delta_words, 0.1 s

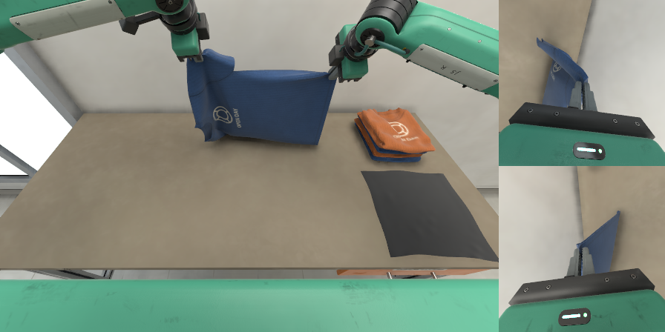R 234 283 547, 0 79 61, 8 61 -79, 5. L -129 225 526, 0 79 61, -9 -61 79, 4. Base. Head 0 52. Camera 1407, 0 79 61, 100 0 0

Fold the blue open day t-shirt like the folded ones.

R left 17 up 42 away 17 tipaway 1 ccw 2 tipright 2 open 2 L left 19 up 24 away 5 tipaway 1 ccw 2 tipright 1 open 2 B500500500
